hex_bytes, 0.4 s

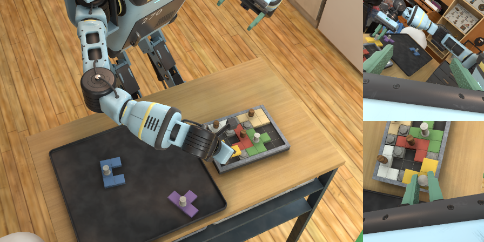R 135 1067 714, 42 80 43, 72 -1 -70, 17. L 172 859 1076, -59 7 -81, -77 -36 53, 110. Base. Camera 1984, 0 79 61, 100 0 0

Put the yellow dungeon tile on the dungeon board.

81180981D8467E5798FF1800800800800800800000800800800
